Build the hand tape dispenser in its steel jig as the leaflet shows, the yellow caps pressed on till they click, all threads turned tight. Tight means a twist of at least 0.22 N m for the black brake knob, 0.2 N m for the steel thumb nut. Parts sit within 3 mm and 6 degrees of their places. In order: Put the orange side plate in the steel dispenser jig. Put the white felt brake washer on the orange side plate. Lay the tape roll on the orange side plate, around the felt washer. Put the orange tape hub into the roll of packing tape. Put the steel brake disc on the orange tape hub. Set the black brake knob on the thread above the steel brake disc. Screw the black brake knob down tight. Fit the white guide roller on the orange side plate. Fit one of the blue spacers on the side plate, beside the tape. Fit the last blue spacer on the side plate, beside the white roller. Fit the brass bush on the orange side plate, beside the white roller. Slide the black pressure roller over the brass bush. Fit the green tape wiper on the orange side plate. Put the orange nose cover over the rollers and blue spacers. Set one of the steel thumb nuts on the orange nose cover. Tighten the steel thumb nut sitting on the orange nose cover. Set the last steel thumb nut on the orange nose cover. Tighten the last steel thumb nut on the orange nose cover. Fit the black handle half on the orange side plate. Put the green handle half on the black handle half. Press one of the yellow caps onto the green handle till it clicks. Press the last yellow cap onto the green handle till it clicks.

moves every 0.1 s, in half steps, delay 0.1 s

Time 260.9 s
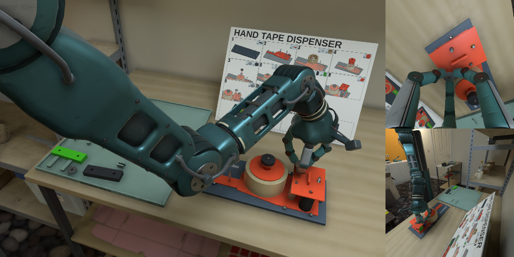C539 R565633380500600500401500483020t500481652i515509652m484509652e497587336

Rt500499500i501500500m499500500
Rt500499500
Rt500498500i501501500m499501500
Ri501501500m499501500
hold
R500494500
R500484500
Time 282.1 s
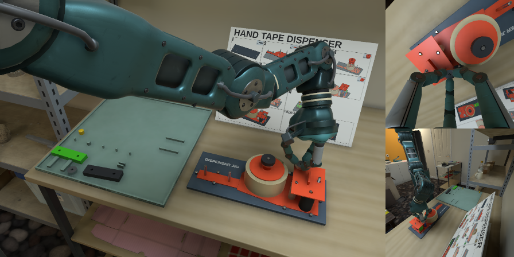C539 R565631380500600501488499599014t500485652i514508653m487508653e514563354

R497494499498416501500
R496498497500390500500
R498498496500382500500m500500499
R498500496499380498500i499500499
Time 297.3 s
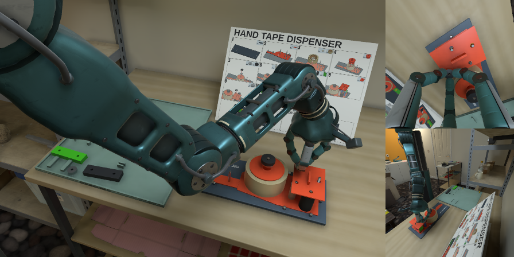C539 R565632380500600501400500492013t500484652i513507652m488507652e497586336

R502510499498622501500
R502508499498622501500
R502508499496622502500
R502508499496614502500m497502502
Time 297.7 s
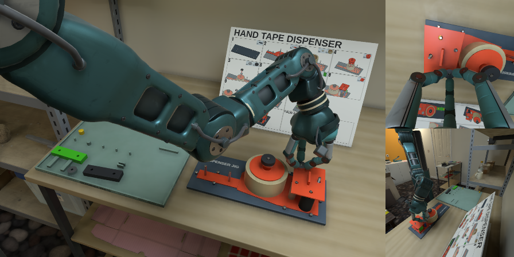C539 R565632380500600502431499572013t500485652i513508652m488507651e503578346

R499508498496604502500
R499502498498578501500
R499492498498538501500
R500488500498486501500m501500500
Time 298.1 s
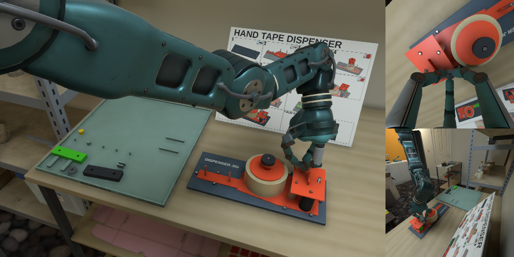C539 R565632380500600501488499599015t500485652i514508652m485508653e514563354

R500492500500432500500
R497498499500396500500
R496498497500382500500
R497498499500380500500m501500499
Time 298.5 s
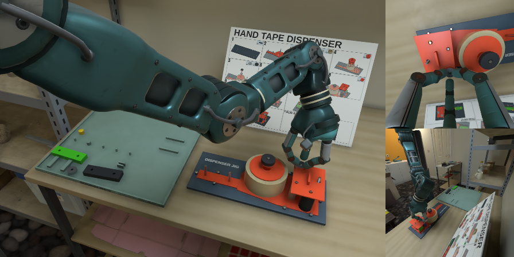C539 R565631380499600501439499579014t500485652i513507652m486508653e508572350

R499502498500380500500
R501502497500380500500
R501500497502378499500
R501506497501402497500
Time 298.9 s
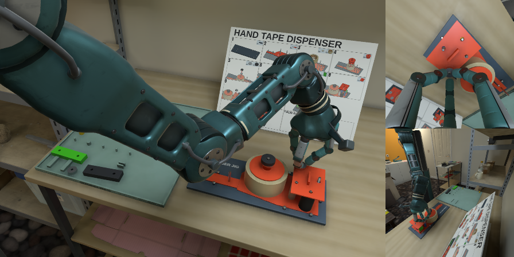C539 R565631380499600500400499503013t500485652i513507652m487508652e499583340

R499520498501448497500
R498524501500506500500
R500516500501568502500
R500516500501608502500m499500501
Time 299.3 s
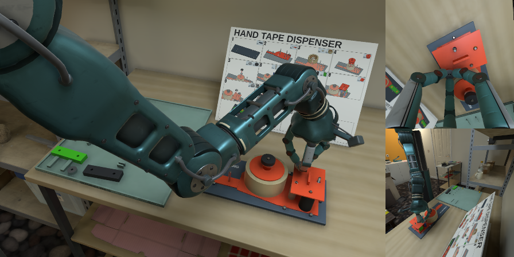C539 R565632380500600500402500480013t500485652i513507652m487507651e497586336

R500516500499622503500i501500501m499500502
R500514500498624501500
R500514500498626501500t500499501
R502514499496620502500
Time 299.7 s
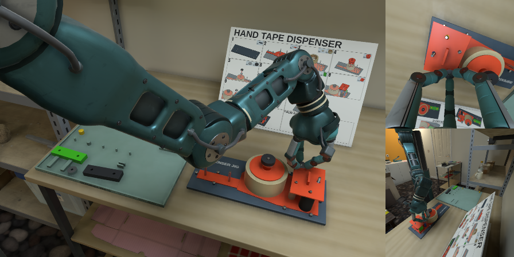C539 R565632380500600502421499562013t500485652i514508653m488507652e502580345

R501514497496606502500m498501502
R498512496497594504500i498499499
R495502498497568504500i496498499
R495490498i495497498
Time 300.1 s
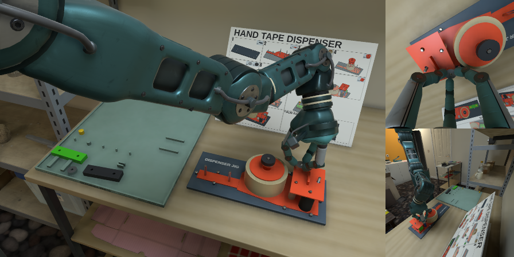C539 R566633380500600501482499598017t500485652i517510654m486508654e513564354

R498486501498474501500i495497498
R500490500500420500500i497498499m501499499
R496496497500388500500t500500499i500500501
R498498496499380498500i501501501
